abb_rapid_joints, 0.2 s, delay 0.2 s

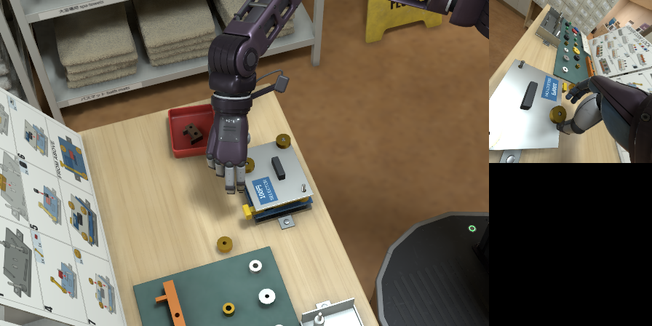R joints 98 45 -101 85 115 -52 -31, 561 -125 911, 1 1 -100, 45 89 1, 42, tips 11 11 105, 20 65 106, 5 65 105, -8 34 55, -18 33 48. Torso joints 567. Base. Camera 766 552 1923, -18 -56 -81, -94 34 -3
MoveAbsJ [98.4,44.8,-101.4,84.9,114.9,-51.6,-31.5], vmax, fine, tool0;
g_MoveTo 42.2;
Set_thumb [10.9,10.5,104.6];
Set_index [19.8,65.2,105.9];
Set_middle [5.2,65.4,105.4];
Set_ring [-8.3,34.0,54.7];
Set_little [-17.8,32.9,48.4];
Set_torso [567.1];
Set_base [0.0,0.0,0.0];

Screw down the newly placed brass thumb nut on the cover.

MoveAbsJ [99.6,45.7,-102.4,90.8,111.9,-49.4,-25.9], vmax, fine, tool0;
g_MoveTo 37.1;
Set_thumb [13.3,15.2,104.4];
Set_index [19.8,65.2,104.9];
Set_middle [5.1,66.0,104.7];
Set_ring [-8.3,34.0,54.9];
Set_little [-17.8,32.9,50.3];
